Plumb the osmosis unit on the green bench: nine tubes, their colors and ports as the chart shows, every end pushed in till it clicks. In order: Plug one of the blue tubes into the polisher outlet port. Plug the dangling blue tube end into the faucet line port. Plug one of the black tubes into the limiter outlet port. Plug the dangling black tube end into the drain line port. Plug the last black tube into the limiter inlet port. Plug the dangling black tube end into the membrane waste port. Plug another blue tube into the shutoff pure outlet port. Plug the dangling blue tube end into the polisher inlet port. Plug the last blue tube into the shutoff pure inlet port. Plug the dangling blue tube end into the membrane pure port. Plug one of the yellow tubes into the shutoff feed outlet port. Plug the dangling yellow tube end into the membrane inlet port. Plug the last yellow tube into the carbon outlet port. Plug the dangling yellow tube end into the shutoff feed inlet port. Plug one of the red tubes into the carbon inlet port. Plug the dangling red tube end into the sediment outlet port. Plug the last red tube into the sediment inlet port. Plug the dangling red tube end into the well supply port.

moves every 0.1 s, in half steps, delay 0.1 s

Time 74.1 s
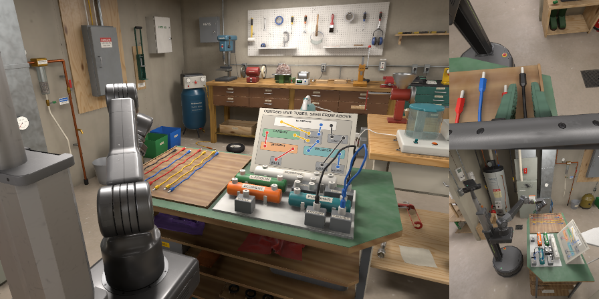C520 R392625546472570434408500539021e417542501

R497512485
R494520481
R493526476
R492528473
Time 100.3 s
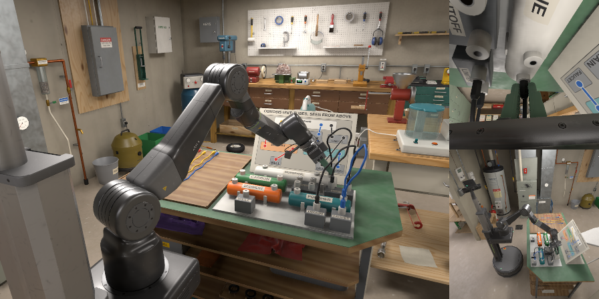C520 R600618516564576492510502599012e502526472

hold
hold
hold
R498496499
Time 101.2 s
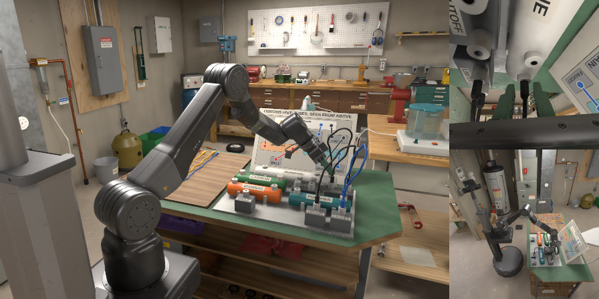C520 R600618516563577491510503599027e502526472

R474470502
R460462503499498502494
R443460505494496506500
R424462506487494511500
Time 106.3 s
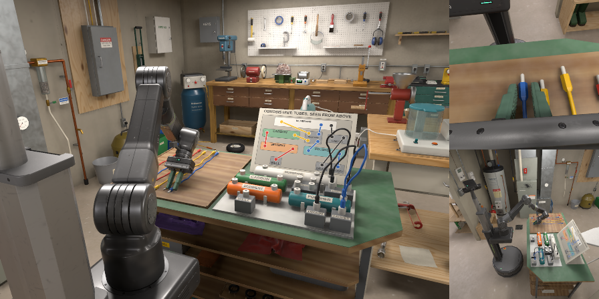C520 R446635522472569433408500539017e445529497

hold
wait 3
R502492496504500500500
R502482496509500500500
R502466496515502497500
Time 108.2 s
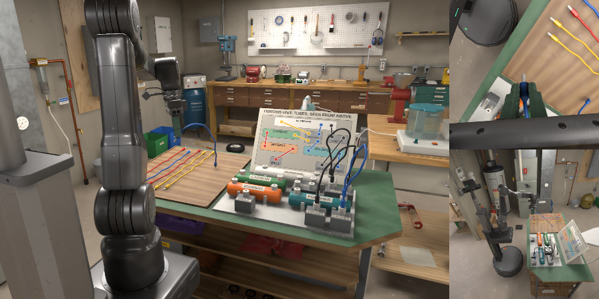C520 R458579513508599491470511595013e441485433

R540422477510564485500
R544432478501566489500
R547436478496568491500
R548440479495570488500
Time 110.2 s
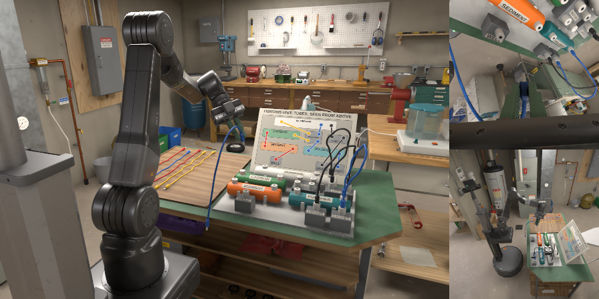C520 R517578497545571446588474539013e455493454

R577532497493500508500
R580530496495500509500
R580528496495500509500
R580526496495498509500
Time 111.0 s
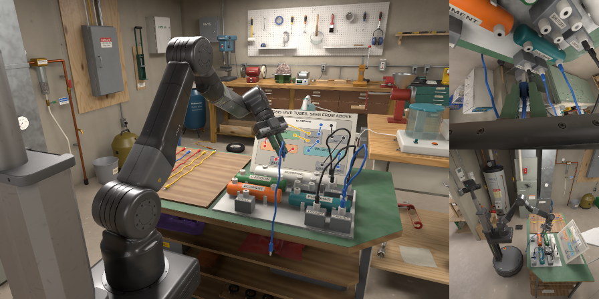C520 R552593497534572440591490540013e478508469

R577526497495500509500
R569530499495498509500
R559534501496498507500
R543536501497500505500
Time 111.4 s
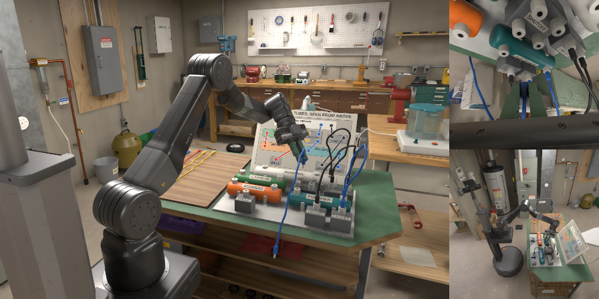C520 R569600497529572437591498541013e490519474

R529538502497500505500
R518536505
R511532506499500502500
R505524503499500502500
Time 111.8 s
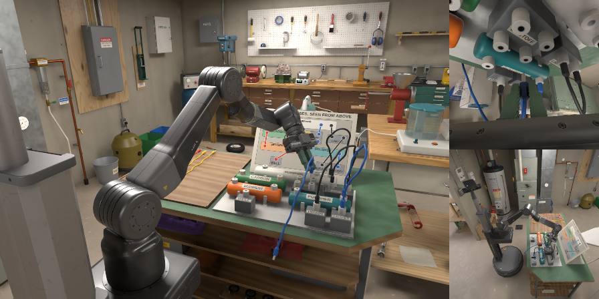C520 R576608497527572436591502540013e498528478

R502514501
R500504500
R498500499
hold
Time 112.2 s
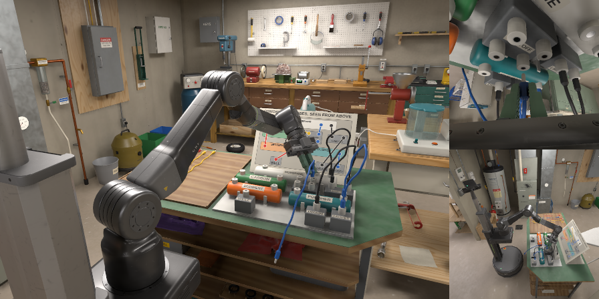C520 R576611498526572436591503540013e499531479

hold
hold
hold
R494498499
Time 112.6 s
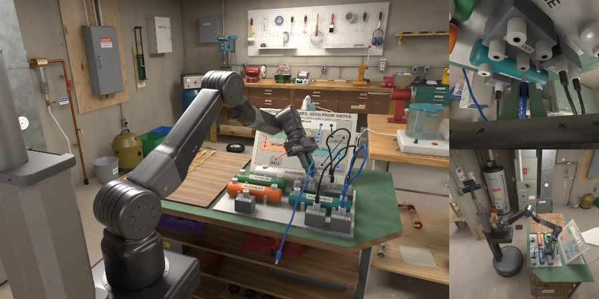C520 R576611498526572436591503540013e499532479

hold
R496496500
hold
hold
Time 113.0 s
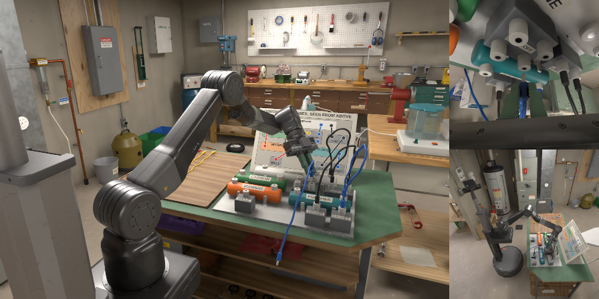C520 R576611498526572436591503540013e499531479

hold
hold
hold
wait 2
R499504497498500499500
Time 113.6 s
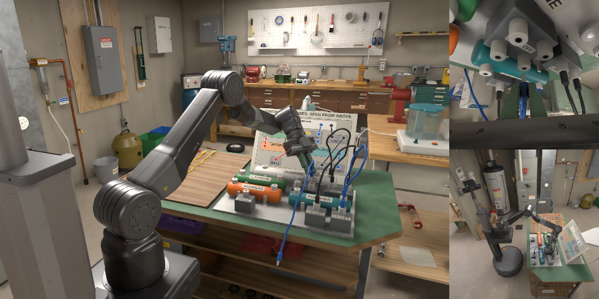C520 R576611498526572436591503540013e499531479

R501510498496500498500
R501512498
R499512497498498499500
R499510497
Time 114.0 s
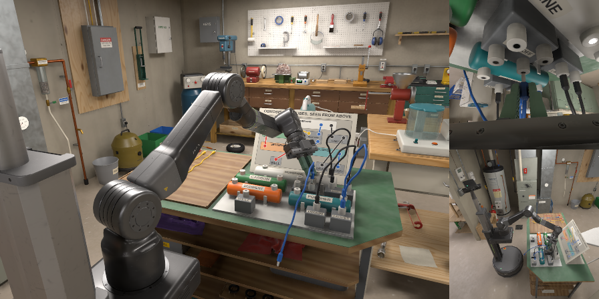C520 R576613498527571434591503540013e500533480

R498508499
hold
hold
hold
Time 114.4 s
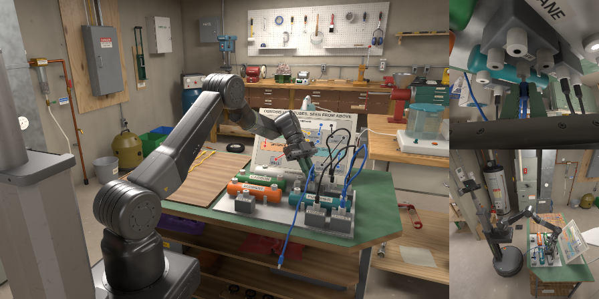C520 R576615498527570434591503541013e500534481

hold
R498506499
R498512499
R498514499
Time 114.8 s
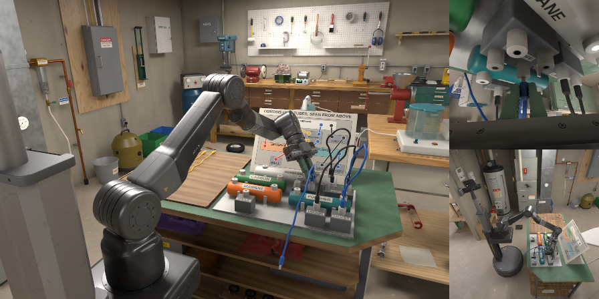C520 R576615498527570434591503541013e500534481

R498514499
R498516499
R498520499
hold
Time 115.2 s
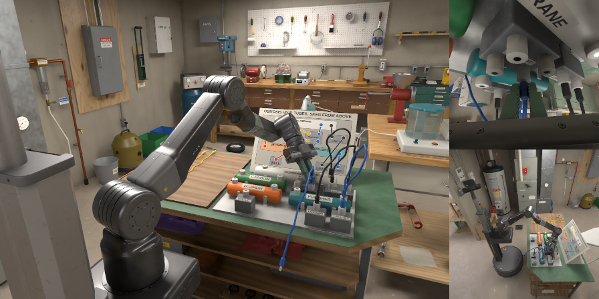C520 R576617498528570434591503541013e500535481

hold
hold
R498506499
R499500497502500501515
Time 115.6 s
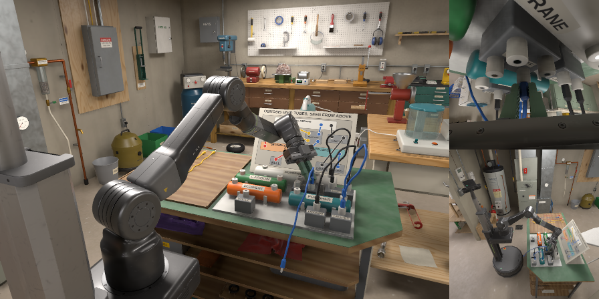C520 R576618498528569434591503541013e500536482

R499500497502500501514
hold
R498500499502500501500
hold
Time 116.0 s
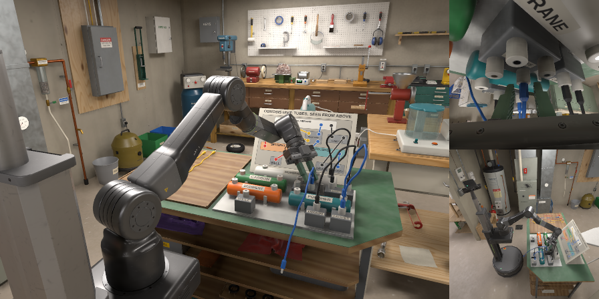C520 R577618498527570434591503541028e500535481

hold
hold
hold
hold
R495490504504500502500
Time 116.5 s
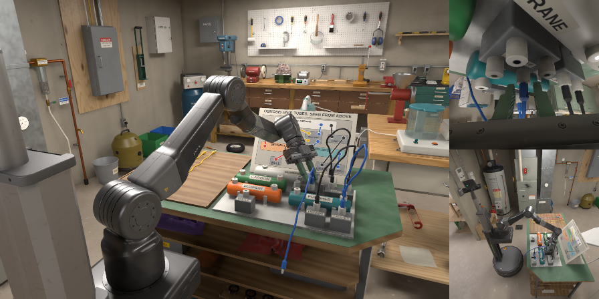C520 R577618498527570434591503541027e500535481

R492482510505500503500
R488470518511500504500
R482458524516498509500
R475440516517490514500
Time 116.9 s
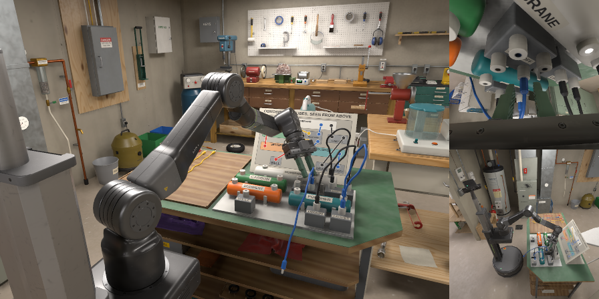C520 R575613501525575439591503541027e499533480

R472428501518480521500
R466414479516468525500
R462406461514460528500
R458404452513454530500
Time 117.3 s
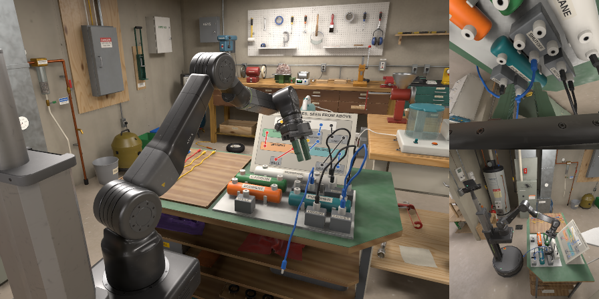C520 R569597500522586453580512559027e492518471

R458408447514448528500
R457422445513446526500
R455438441514444524500
R454464443515440522500
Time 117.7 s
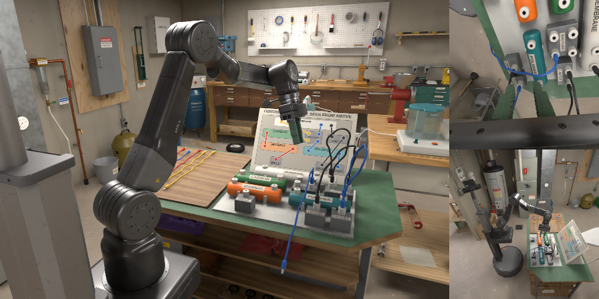C520 R560578488518594471547517586027e481499452

R453482440515438518500
R452494442516436516500
R453498440518436512500
R453506440518436508500
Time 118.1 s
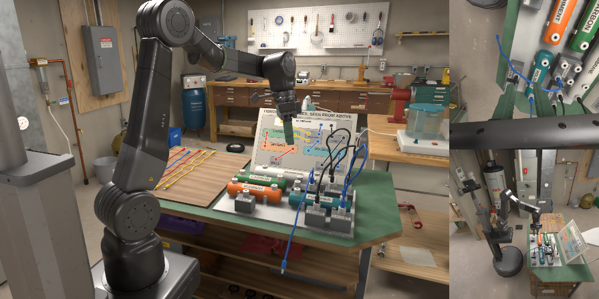C520 R549575475514599492499508600027e469489434

R454516443518438505500
R458540447517442502500
R463564452516446500500
R463586455514450499500
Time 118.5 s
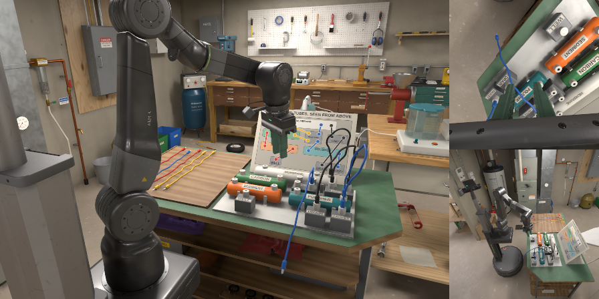C520 R541580464511599510459495591027e459484421

R467600457515454497500
R469606458516456495500
R468604459516456493500
R470594463515460490500
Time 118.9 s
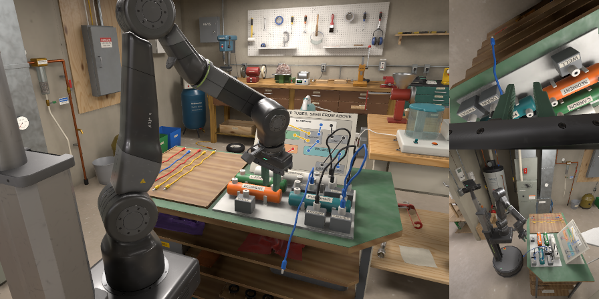C520 R534601454506596526429486569027e462485419

R474582468512466491500
R481558476508476493500
R487534486505486496500
R492516493501492498500
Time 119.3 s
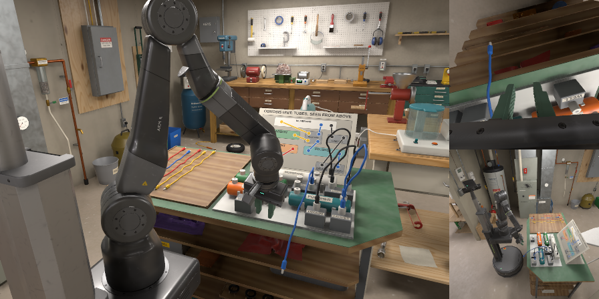C520 R528620447505593537413486547027e473487420

hold
hold
hold
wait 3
R499500502
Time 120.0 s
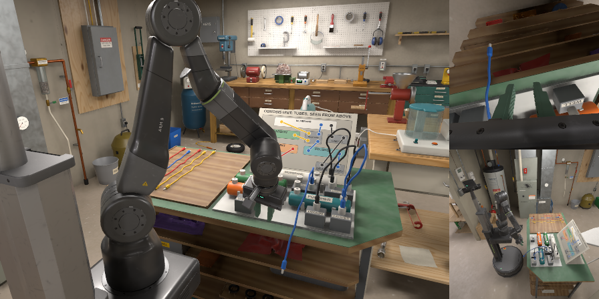C520 R528621446504593537412486545027e475488421

hold
hold
hold
R501506498
R506514494501498498500
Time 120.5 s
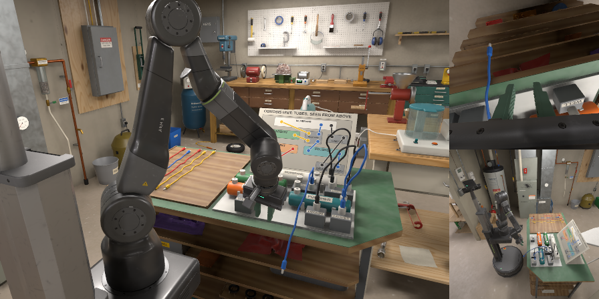C520 R528622447504593537412486545027e475488421

R513524489501496498500
R519536486500494500500
R526548482498494499500
R529556480499492497500
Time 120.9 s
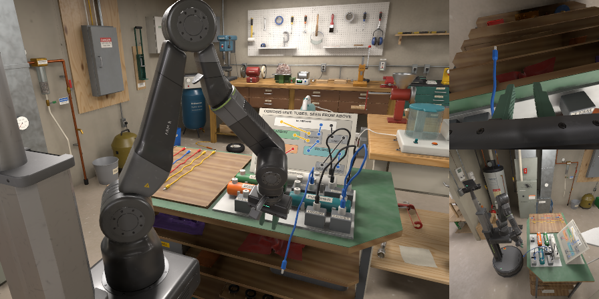C520 R532629444503593537410486542027e483491422

R530560478499492497500
R532558479499492497500
R527550480499492497500
R520540484501494498500
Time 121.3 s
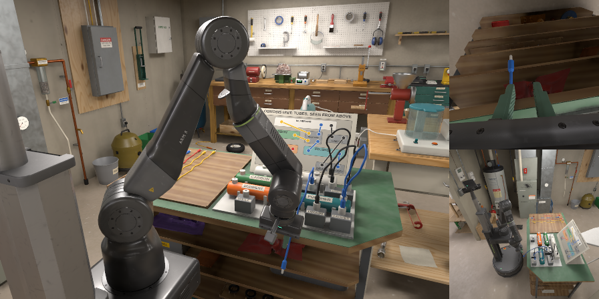C520 R539642439502593537407488536027e499500422

R513528489501496498500
R508518493498498499500
R504506497
hold
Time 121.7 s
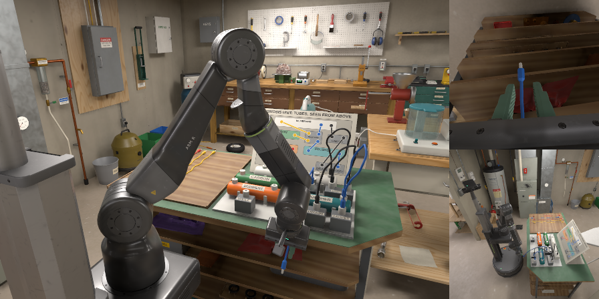C520 R542648437502593537406488533027e508505421

R498498499
hold
R498500499
R499504502
R500510504
R500520509
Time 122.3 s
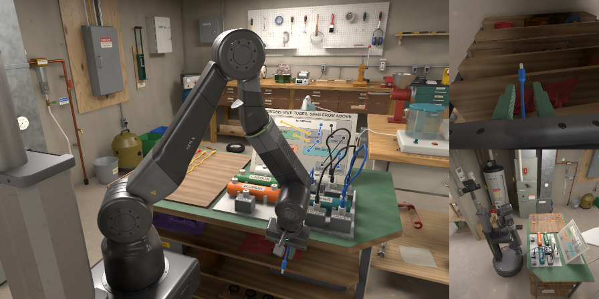C520 R542648437502593537406489533027e508505422

R499528511
R499532513499500502500
R501532514
R502532513499500502500
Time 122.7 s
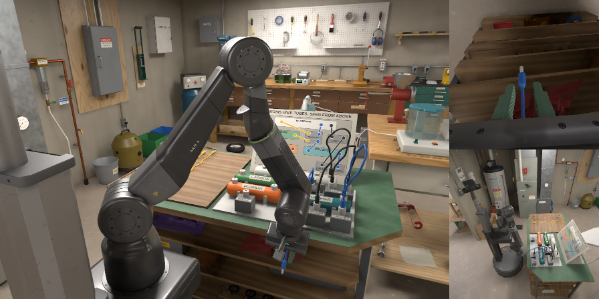C520 R543654439501593537407488533027e513510424

R500530512
R500522509498500499500
R500514504
R499504502500500500500
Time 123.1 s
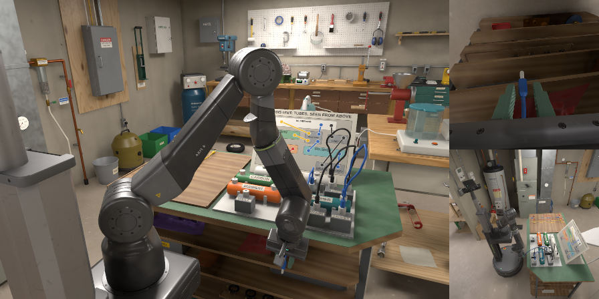C520 R543660442500593536407488534027e518515427

R497500501
hold
hold
R498500499500500500473
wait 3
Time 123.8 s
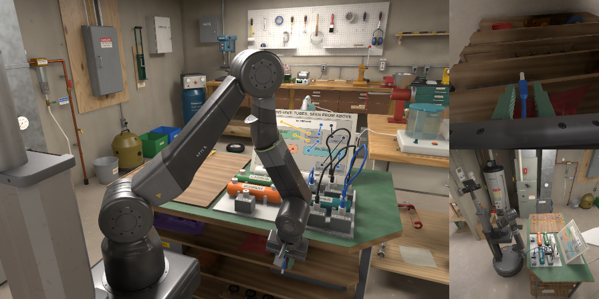C520 R543661442500593536407487534027e518516427

hold
hold
hold
hold
R498490499
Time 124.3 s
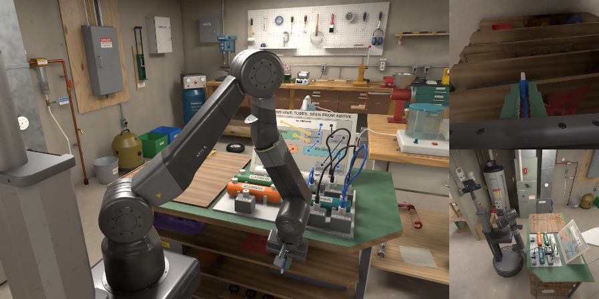C520 R543661442500593536407487534012e518516427

R498478499
R498464499
R498450499
R497438496
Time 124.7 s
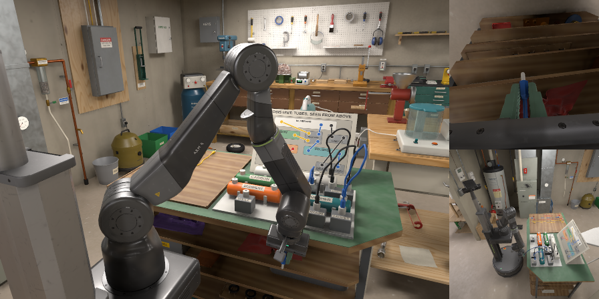C520 R543656442500593536407488534012e515512427

R497430496
R499426497
R498426499
R498426499500502500500
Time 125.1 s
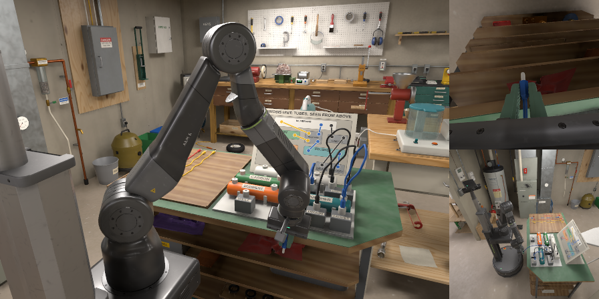C520 R543640441501593536407488534012e503502424

R501424503498504499500
R503418511496510498500
R506410522495518497500
R510400531493526496500
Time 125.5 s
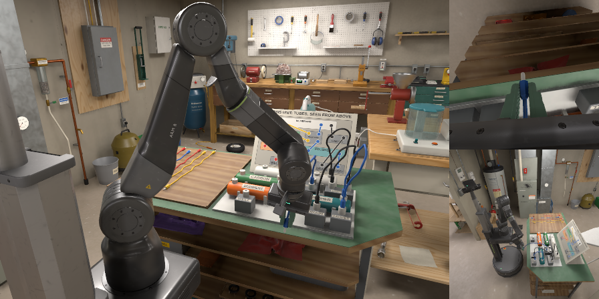C520 R544622443503594534409489540012e488493422

R515394538492532493500
R516394541493534492500
R516392541495536493500
R515390543496538491500
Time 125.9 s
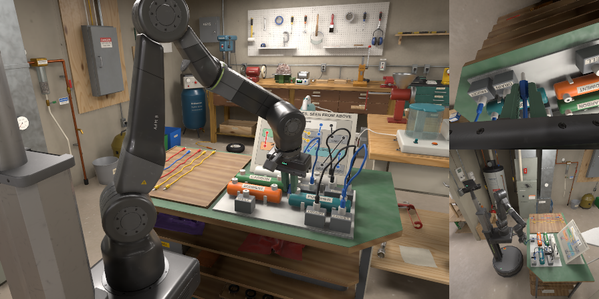C520 R548599451515595526421496561012e469486420

R515392543496538491500
R515396543497538489500
R519404545500538488500
R519422552502542485500
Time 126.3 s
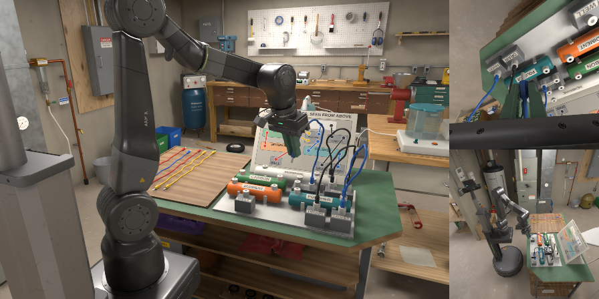C520 R551575461529594516442504581012e457484418

R521446557503548481500
R525470562505552478500
R528486566507554474500
R525498566510552474500
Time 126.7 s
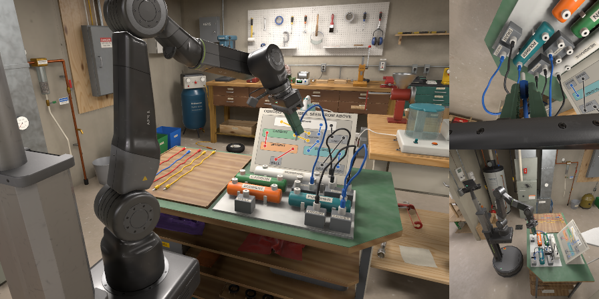C520 R557565473547588504477508597012e456484421

R523510563513548473500
R519532549514538475500
R513556535510526482500
R506582517506514489500
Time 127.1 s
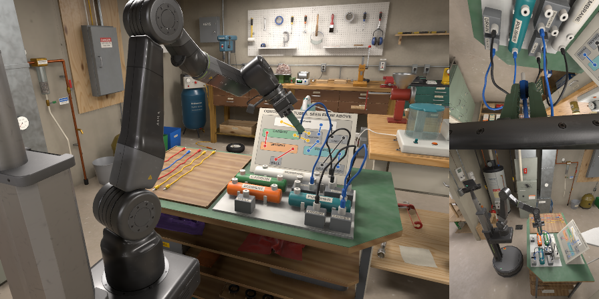C520 R562570486562578492510501599012e463487433

R501602507503506495500
R498610499
R499608497
R497594496
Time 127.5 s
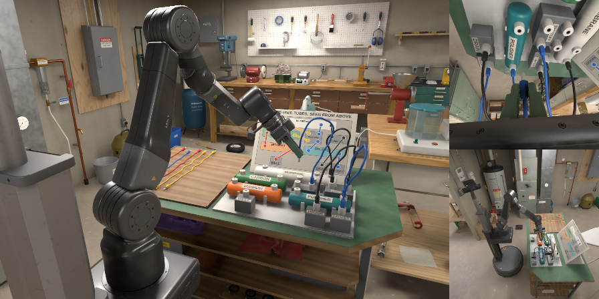C520 R563592488564576491515500599012e471492443

R496578498
R496558498
R498540499
R498524499
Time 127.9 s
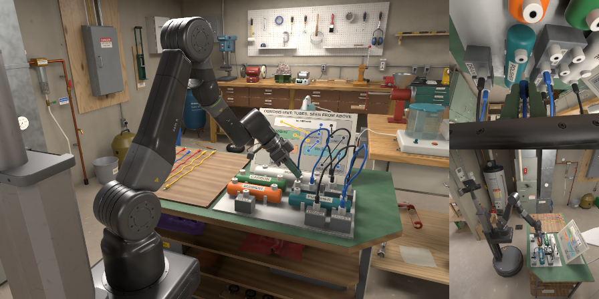C520 R563608488564576491515500599012e478497450

R498514499
hold
hold
hold
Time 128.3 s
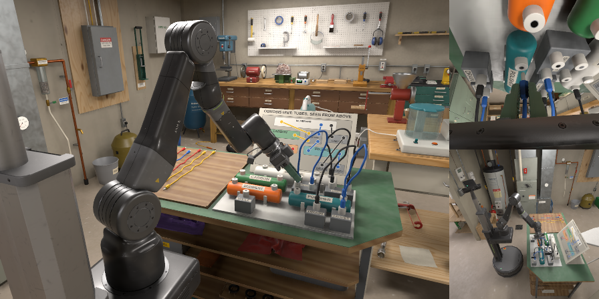C520 R563611488564576491515499599012e481499452

hold
hold
R497498496
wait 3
R499504497500498500500
R501510498
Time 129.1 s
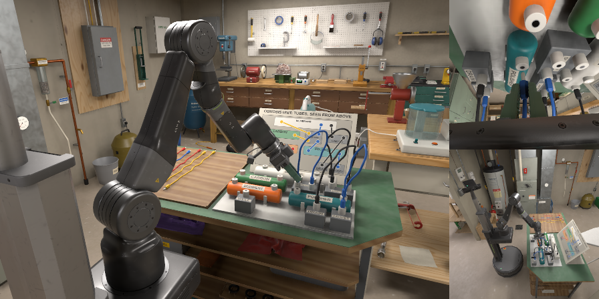C520 R563611488564576491515499599012e481499452

R501512498499498502500
R498510499
R498510499
R498508499
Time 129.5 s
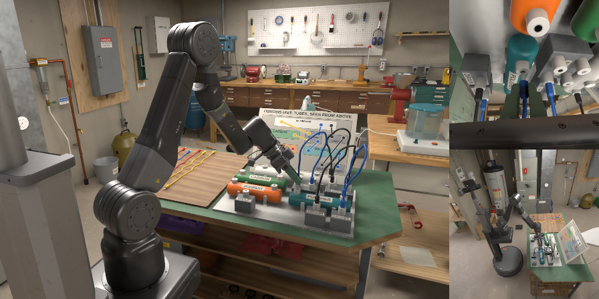C520 R563614488563577491513500599012e482500453

R499506497
hold
hold
R501506498
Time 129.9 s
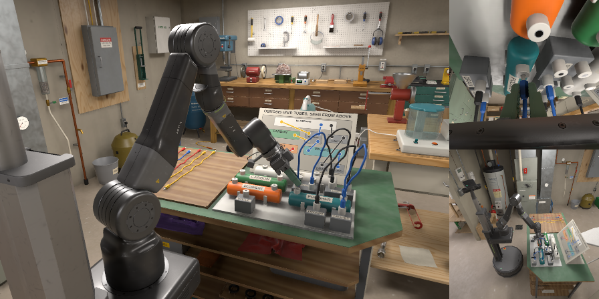C520 R563615488563577492513500599012e483500453

R501512498
R501514498
R501514498
R501516498
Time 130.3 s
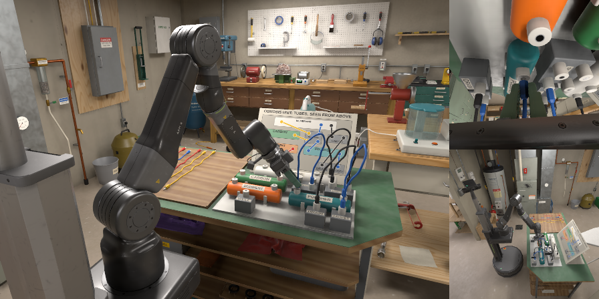C520 R563617488564577492513500599012e484501454

R501518498
R501516498
hold
hold
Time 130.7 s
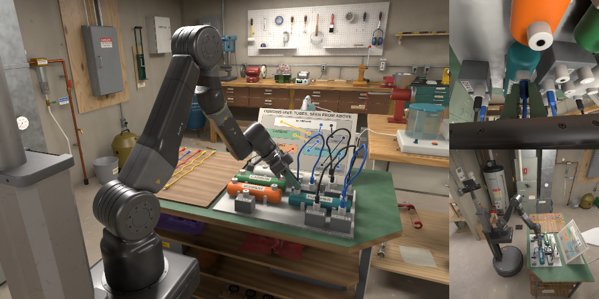C520 R563618488564576492513500599012e484502454

R501506498
R501500498499500502515
hold
hold
hold
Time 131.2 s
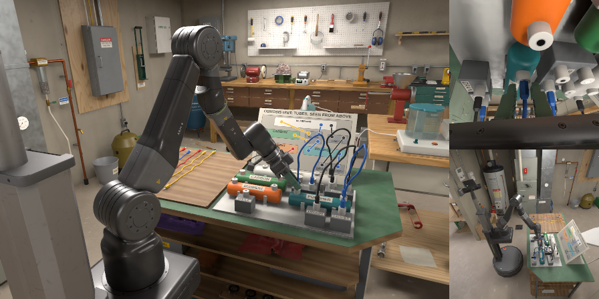C520 R563618488563577491513500599022e484502454

hold
hold
R494490499
R487482499
R474472502
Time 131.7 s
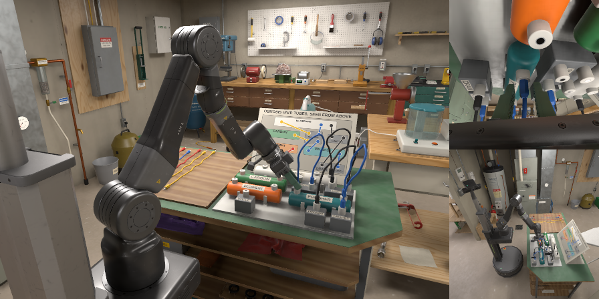C520 R562617488563577491513500599027e484502454

R461464504499500502494
R444466510494496506500
R427474517490494510500
R410488526481490517500
